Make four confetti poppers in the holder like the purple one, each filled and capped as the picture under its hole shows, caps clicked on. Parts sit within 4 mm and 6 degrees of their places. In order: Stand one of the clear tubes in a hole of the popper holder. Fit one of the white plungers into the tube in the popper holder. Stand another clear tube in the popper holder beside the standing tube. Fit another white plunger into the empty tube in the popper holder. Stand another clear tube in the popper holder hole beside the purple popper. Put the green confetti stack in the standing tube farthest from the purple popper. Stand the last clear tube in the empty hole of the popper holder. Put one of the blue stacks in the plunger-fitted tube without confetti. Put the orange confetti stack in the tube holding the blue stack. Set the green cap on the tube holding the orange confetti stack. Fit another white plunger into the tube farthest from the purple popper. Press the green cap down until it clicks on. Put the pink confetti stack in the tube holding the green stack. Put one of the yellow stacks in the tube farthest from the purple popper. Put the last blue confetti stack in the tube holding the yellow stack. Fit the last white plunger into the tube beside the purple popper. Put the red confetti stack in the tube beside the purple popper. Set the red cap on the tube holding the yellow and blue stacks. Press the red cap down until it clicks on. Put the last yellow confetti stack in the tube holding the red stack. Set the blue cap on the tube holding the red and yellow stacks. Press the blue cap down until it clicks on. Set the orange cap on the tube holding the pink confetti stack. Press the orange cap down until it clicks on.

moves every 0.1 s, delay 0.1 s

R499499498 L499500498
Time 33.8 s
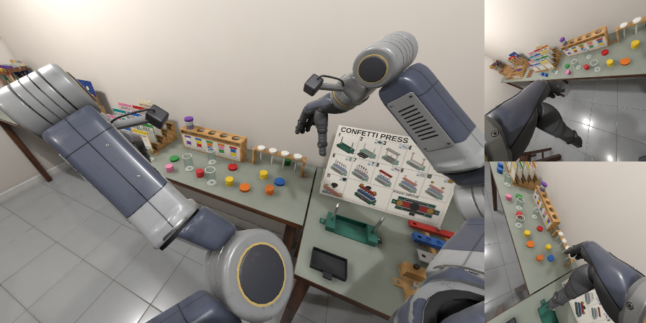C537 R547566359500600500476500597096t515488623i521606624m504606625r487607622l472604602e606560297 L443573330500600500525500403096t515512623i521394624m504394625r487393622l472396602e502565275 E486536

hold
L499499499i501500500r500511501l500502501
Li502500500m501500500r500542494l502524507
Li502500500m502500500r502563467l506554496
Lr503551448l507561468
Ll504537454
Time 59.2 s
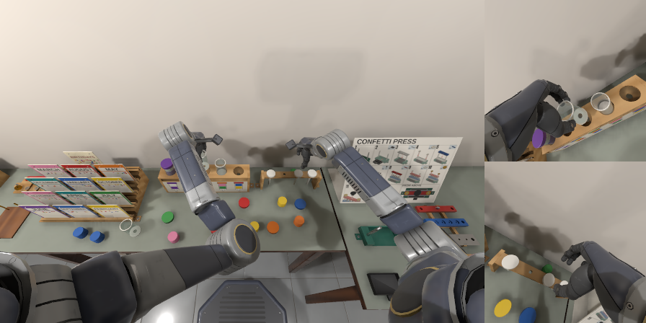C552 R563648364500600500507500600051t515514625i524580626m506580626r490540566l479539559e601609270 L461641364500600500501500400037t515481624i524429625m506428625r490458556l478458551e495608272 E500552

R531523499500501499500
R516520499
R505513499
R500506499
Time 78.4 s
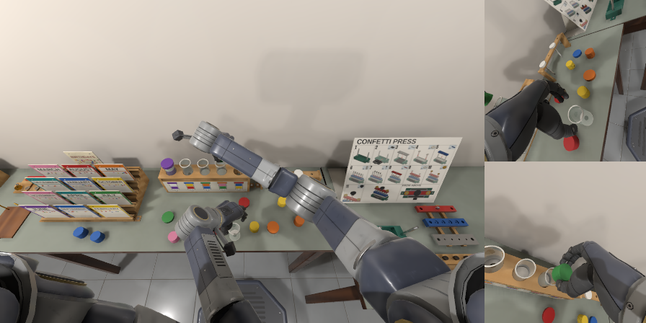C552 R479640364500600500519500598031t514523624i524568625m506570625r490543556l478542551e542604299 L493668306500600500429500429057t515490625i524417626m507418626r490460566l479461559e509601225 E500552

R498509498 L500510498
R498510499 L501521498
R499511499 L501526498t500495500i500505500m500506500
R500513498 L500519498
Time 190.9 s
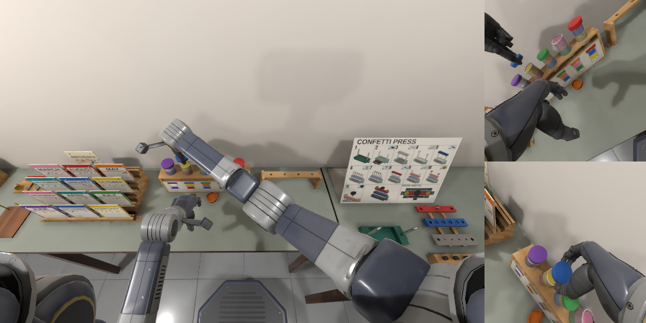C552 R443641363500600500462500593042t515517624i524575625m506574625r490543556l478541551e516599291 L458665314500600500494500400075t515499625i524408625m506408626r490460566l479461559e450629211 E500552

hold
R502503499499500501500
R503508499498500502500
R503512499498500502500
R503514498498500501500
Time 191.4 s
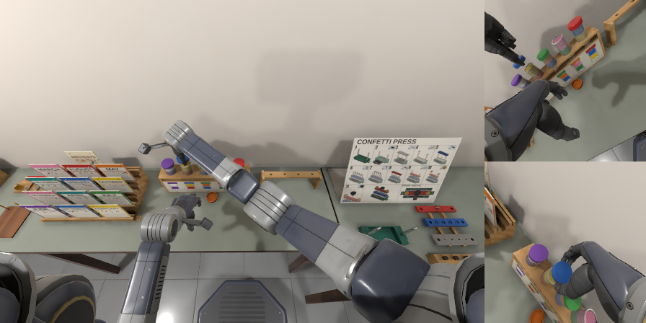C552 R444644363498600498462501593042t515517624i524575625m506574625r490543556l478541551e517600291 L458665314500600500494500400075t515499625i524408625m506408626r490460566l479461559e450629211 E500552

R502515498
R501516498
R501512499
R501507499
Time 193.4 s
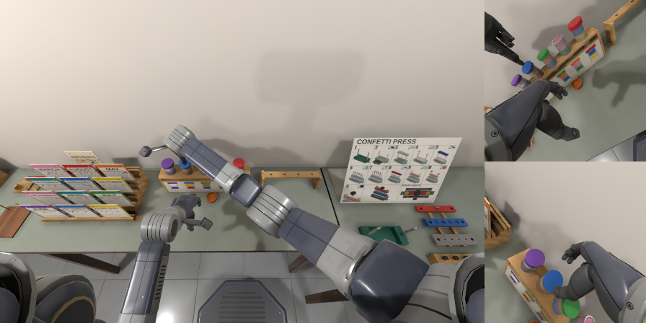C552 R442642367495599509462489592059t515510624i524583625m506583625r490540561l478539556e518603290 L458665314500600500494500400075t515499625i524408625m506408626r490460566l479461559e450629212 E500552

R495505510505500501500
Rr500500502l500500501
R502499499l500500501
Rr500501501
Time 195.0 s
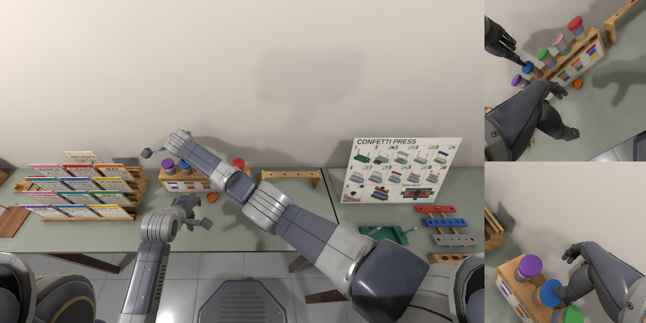C552 R440646371494599515462484591059t514510624i524583625m506583625r490540566l479539559e516600291 L458665314500600500494500400075t515499625i524408625m506408626r490460566l479461559e450629211 E500552

R501505500t501500500
R499503500
R499505500t501501500
R500505500t502502500
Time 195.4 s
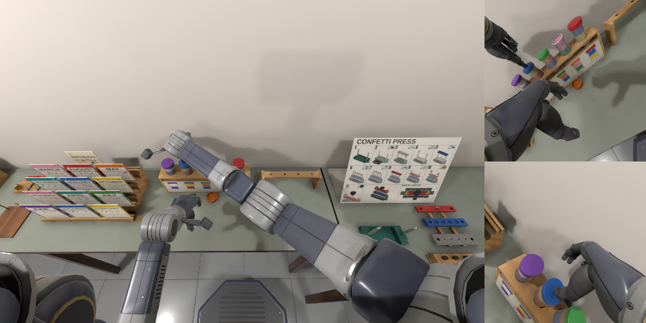C552 R439647372494599515462484591060t514508624i524583625m506583625r490540566l479539559e514598292 L458665314500600500494500400075t515499625i524408625m506408626r490460566l479461559e450629212 E500552

R500503499
R501497499t503504500
R501490499
R501490499t501501500
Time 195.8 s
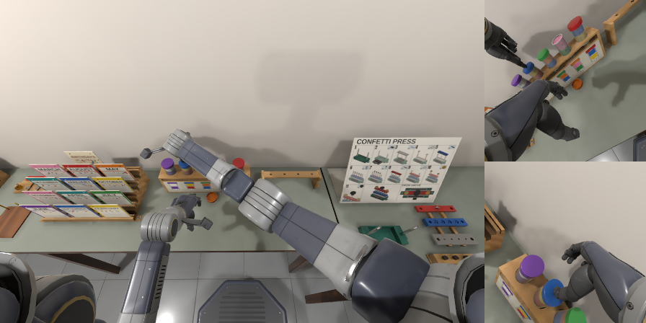C552 R439646372494599514462485591059t515509624i524583625m506583625r490540566l479539559e514597292 L458665314500600500494500400075t515499625i524408625m506408626r490460566l479461559e450629212 E500552

R501495498t499499500
hold
hold
hold
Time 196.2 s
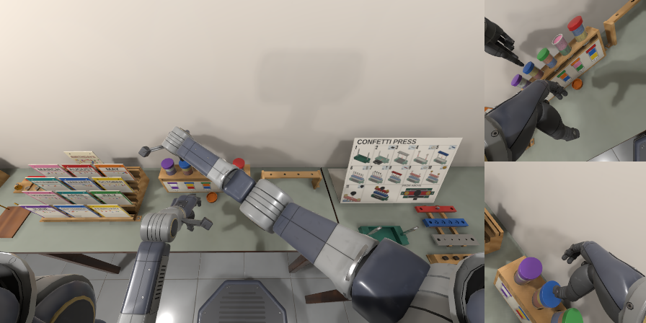C552 R439644372494599515462484591058t515510624i524583625m506583625r490540566l479539559e515598291 L458665314500600500494500400075t515499625i524408625m506408626r490460566l479461559e450629211 E500552

hold
hold
R502499498
hold
hold
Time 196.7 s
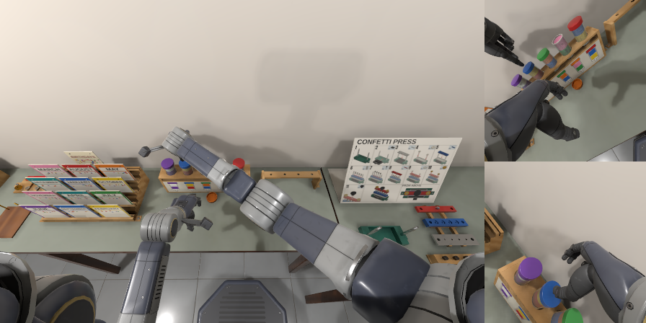C552 R439644372494599515462484591059t515510624i524583625m506583625r490540566l479539559e515598291 L458665314500600500494500400075t515499625i524408625m506408626r490460566l479461559e450629211 E500552

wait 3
R501499499
hold
hold
R504502496t500501500i500499500
R507506494t500506500i500497500m500498499r500500499
R506509496t500501500i500499500m500499500r499500500
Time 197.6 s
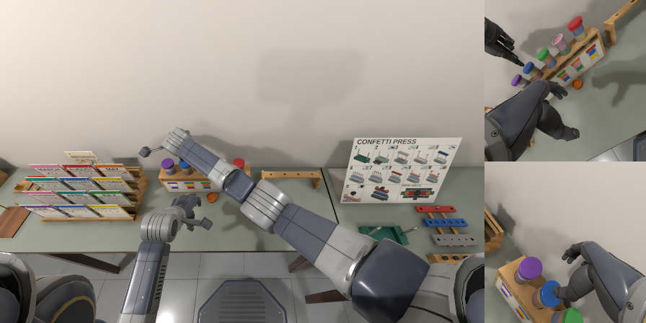C552 R440645371494599515462484591059t515510624i524583625m506583625r490540566l479539559e515599291 L458665314500600500494500400075t515499625i524408625m506408626r490460566l479461559e450629211 E500552

R503511498t500501500m500499500
R501514499t500499500r500500501
R502520499
R503525499
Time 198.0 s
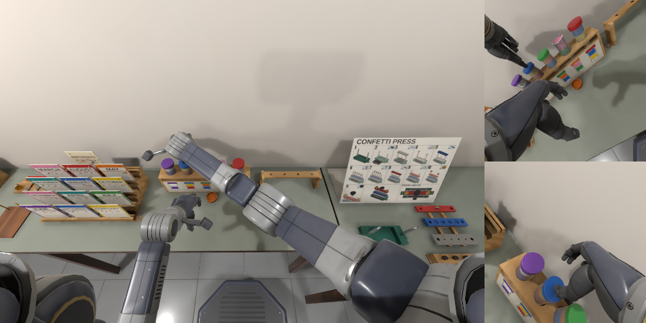C552 R440647371493599515462483591055t514512624i524582625m506582625r490540566l478539559e516600291 L458665314500600500494500400075t515499625i524408625m506408626r490460566l479461559e449629212 E500552

R504528499t502499501
hold
R505525500t505499502
R505510500
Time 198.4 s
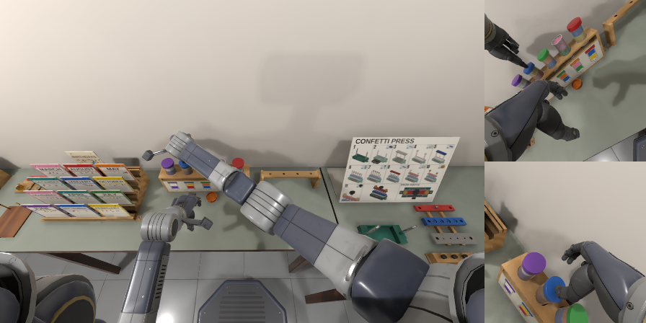C552 R439648372493599514462484591054t512513623i524582625m506582625r490540566l478539559e514599293 L457665315500600500494500400075t515499625i524408625m506408626r490460566l479461559e449629214 E500552

R505495500t506498502
R502492501
R501493499t501498500
Rt498500499
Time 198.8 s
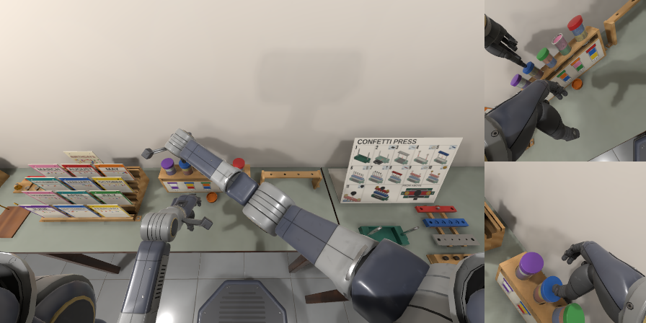C552 R441646370494599513462485591056t518511625i524582625m506582625r490540566l478539559e516600290 L458665314500600500494500400075t515499625i524408625m506408626r490460566l479461559e450629211 E500552

hold
R501498499
Rt499500500
R500498500t499497500i500503500m500503500
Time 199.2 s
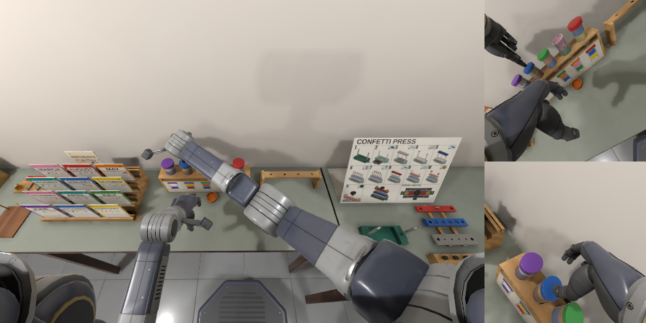C552 R441645371494599515462484591056t516511624i524582625m506582625r490540566l478539559e517601291 L458665314500600500494500400075t515499625i524408625m506408626r490460566l479461559e450629212 E500552

R501494499
R506485496500501500500
R515475492499502500500
R528475487498503500500
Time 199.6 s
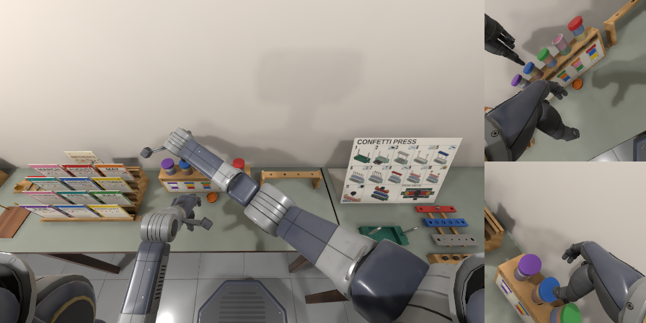C552 R442642370494599515463484591061t515509624i524585625m506585625r490540566l478539559e518602290 L458665314500600500494500400075t515499625i524408625m506408626r490460566l479461559e450629211 E500552

R541482482498504500500
R549491478498504499500
R551496477498504499500
R552499476497504499500 L501498499500499500500t500498500i500505500m500505500
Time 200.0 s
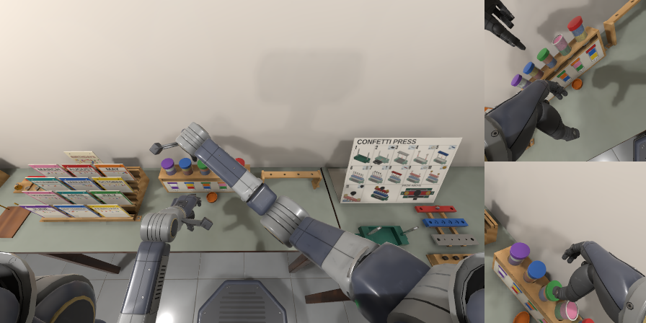C552 R457634363495599513468486594061t515509624i524585625m506585625r490540566l478539559e528613287 L458665314500600500494500400075t515499625i524408625m506408626r490460566l479461559e450629211 E500552

R552500476497504499500 L500495499501497500500
R551501476497505499500 L500487499501494499500t500498500i500505500m500505500
R551501477497505499500 L501477499502490498500t500497500i500503500m500503500
R552501477497505498500 L501471501502486497500
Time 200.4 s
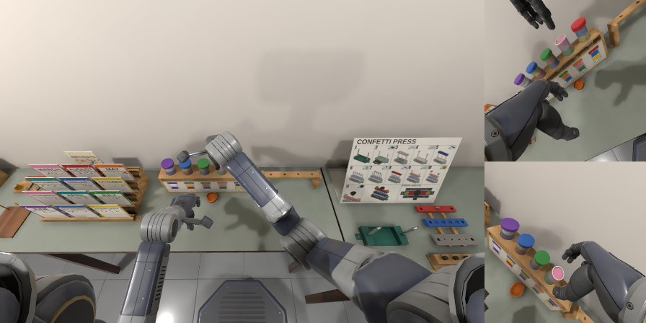C552 R479634353496599510474489596061t515509624i524585625m506585625r490540566l478539559e540623277 L458663314501600501499501400069t515497625i524413625m506413626r490460566l479461559e450629211 E500552

R552501476497505498500 L501470503502483497500
R551501476497505499500 L502473506503482498500t500497500
R551501477497505499500 L503477511503483498500
R552501477497505499500 L505484516502483497500t500497500
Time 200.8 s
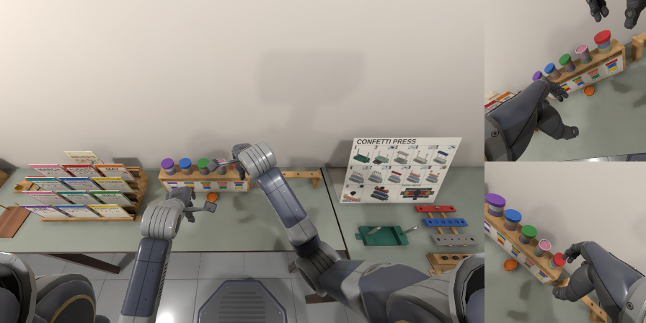C552 R502634343498600506481493598061t515509624i524585625m506585625r490540566l478539559e549630265 L458650316504600505524504403064t515494625i524415625m506415626r490460566l479461559e449631216 E500552

R551501477497504499500 L506493520502483497500t500499500i500502500m500502500r500500499
R551503477498504499500 L507501522503483497500t500494500i500505500m500505499r500500498l500500498
R551505477498504499500 L507507521503482497500t500500499i500501500m500501500r499500500l500500501
R546510478498504499500 L506511519503482497500t500500499i500498500m500498500r500500501l500500501
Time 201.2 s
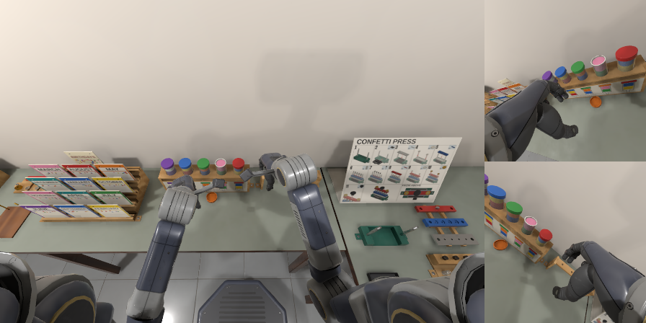C552 R524635333499600503488497599061t515509624i524585625m506585625r490540566l478539559e553634251 L461646325507599511548506413059t515491625i524417625m506417625r490460565l479461559e447634229 E500552

R539518481498503499500 L506514517503483496500t500502500i500497500r500500501l500500501
R528521486498502499500 L505516516503483496500
R514518493499502499500 L505517516503483497500
R504512498 L504518514502483497500
